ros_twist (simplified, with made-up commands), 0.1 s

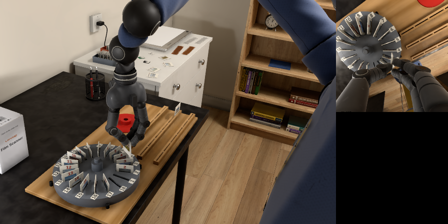R 582 111 136, -7 0 -100, -39 -92 2, 0, tips 0 -11 176, 15 9 177, -15 9 178. Camera 64 755 700, 45 -74 -50, -83 -55 7

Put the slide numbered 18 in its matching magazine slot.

twist: {linear: {x: -0.063, y: 0.186, z: -0.025}, angular: {x: 0.00, y: 0.06, z: 0.52}}
gripper: {position: 0.000}
thumb: {thumb_x: 0.000, thumb_y: 0.000, thumb_z: 0.000}
index: {index_x: 0.000, index_y: 0.000, index_z: 0.000}
middle: {middle_x: 0.000, middle_y: 0.000, middle_z: 0.000}
